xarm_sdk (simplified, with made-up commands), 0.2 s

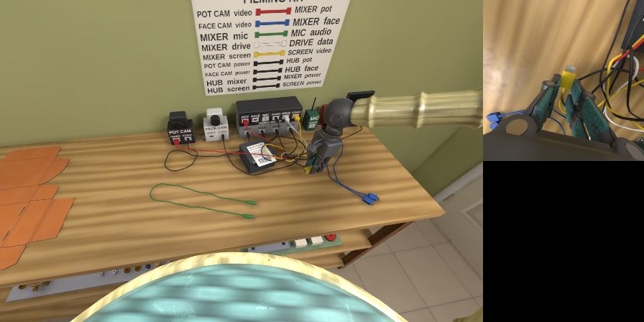R 615 -246 77, -1 4 -100, 95 32 0, 20. Base. Head 3 48. Camera 129 3 635, 67 3 -75, 5 -100 0
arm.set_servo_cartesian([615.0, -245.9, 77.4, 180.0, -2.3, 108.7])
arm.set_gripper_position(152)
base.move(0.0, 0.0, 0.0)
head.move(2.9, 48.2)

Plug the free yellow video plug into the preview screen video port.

arm.set_servo_cartesian([642.4, -290.1, 94.1, 180.1, -1.9, 95.7])
arm.set_gripper_position(0)
